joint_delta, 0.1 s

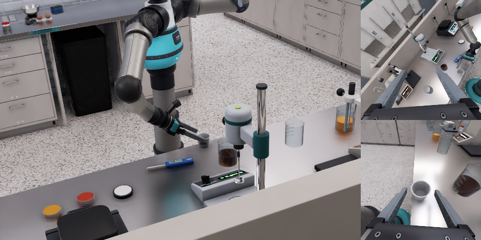R joints 32 65 -120 121 -69 -46 -68, 196 -121 57, 62 52 -59, 64 -77 -1, 74. L joints 74 46 -24 116 -74 88 -30, 367 65 568, 27 -78 -56, -91 -2 -42, 80. Torso joints 487. Camera 829 -1704 980, -36 82 -45, 92 38 -7

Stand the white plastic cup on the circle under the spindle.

R502454517458529506500497 L500500500500500500500500
